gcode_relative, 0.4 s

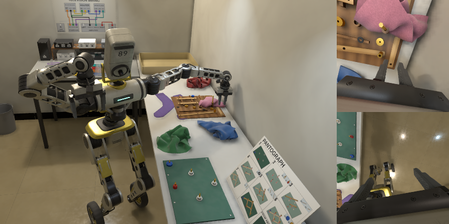R 330 -268 422, 0 0 -100, 0 -100 0, 110. L 151 756 83, 0 0 -100, 45 90 0, 28. Base. Camera 1281 -598 999, -68 53 -51, 59 81 5

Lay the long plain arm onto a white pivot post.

T2 G91 G1 X-4.7 Y2.6 Z-16.1
